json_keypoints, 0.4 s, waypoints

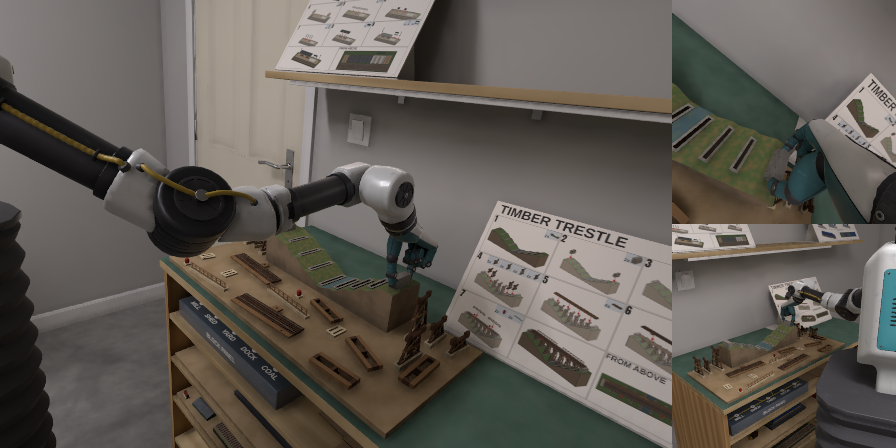R 495 -670 117, 0 -1 -100, 91 -41 1, 26, tips 15 18 124, 15 73 126, 7 45 63, -10 43 56, -22 42 51. Base. Camera -244 -770 462, 90 30 -32, 35 -93 9
{"arm": {"points": [494.9, -668.9, 237.1, 474.0, -660.7, 116.9, 516.1, -679.8, 117.2], "thumb": [15.4, 17.8, 124.4], "index": [15.2, 72.8, 125.6], "middle": [6.5, 45.2, 62.7], "ring": [-10.2, 42.7, 55.8], "little": [-22.0, 42.2, 50.7]}, "base": [0.0, 0.0, 0.000]}

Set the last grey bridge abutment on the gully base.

{"arm": {"points": [494.7, -668.5, 236.1, 471.1, -659.0, 115.9, 518.6, -680.7, 116.2], "thumb": [15.2, 12.9, 124.4], "index": [15.0, 77.7, 125.7], "ring": [-10.5, 42.1, 55.7], "little": [-21.6, 42.2, 50.6]}, "base": [-0.1, -0.1, -0.001]}
